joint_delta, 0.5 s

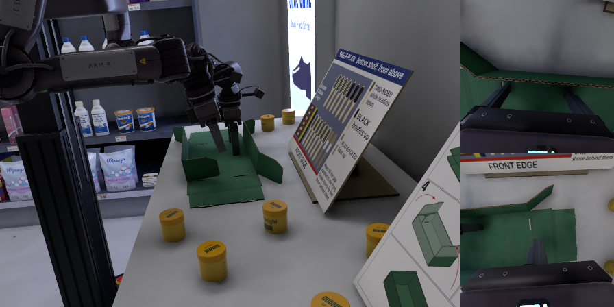R joints -20 22 -13 117 -43 -74 63, 342 -169 92, 24 2 -97, 5 -100 0, 0. L joints -5 2 -28 89 4 -83 26, 378 65 15, 1 0 -100, 5 -100 0, 110. Torso joints 865. Base. Camera 353 -1036 389, 1 94 -34, 100 -4 -8

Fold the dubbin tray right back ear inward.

R697397531296471467424501 L502499497482499515499501 B500500500
